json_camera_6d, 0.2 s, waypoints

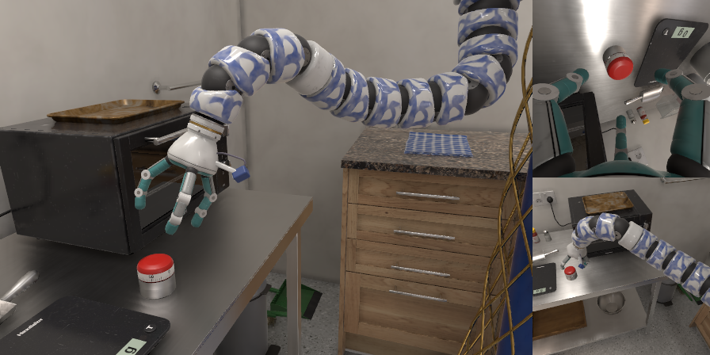R -165 66 707, -38 92 7, -63 -21 -74, 102, tips 0 -59 146, 51 30 146, -51 29 147. Camera 410, -3 -95 -31
{"arm": {"position": [-0.165, 0.066, 0.707], "rotation": [0.673, 0.327, -0.664, -0.634, -0.207, -0.745], "gripper": 0.102, "thumb": [0.000, -0.059, 0.146], "index": [0.051, 0.030, 0.146], "middle": [-0.051, 0.029, 0.147]}}

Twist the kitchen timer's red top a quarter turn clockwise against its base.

{"arm": {"position": [-0.156, 0.051, 0.710], "rotation": [0.687, 0.294, -0.665, -0.604, -0.277, -0.747], "gripper": 0.103, "thumb": [0.000, -0.059, 0.146], "index": [0.051, 0.030, 0.146], "middle": [-0.051, 0.029, 0.147]}}
